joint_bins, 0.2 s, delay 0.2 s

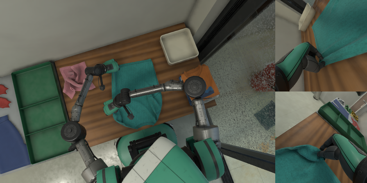R joints 106 14 -110 98 112 -37 -25, 386 139 62, -5 0 -100, -12 99 0, 0, tips 14 41 126, 16 57 127, 6 45 63, -10 43 56, -22 42 51. L joints 87 25 -91 58 115 -49 -76, 649 60 14, 26 -1 -97, 0 100 -1, 0, tips 15 -38 123, 16 -55 124, 7 -45 63, -10 -43 56, -22 -42 51. Torso joints 203. Base. Camera 282 23 1164, 16 -5 -99, -31 -95 0

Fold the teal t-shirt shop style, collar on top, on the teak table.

121 124 132 124 132 120 114 0 128 128 128 128 128 128 128 128 128 128 128 128 128 128 128 128 128 128 128 128 128 128 0 128 128 128 128 128 128 128 128 128 128 128 128 128 128 128 128 128 128 128
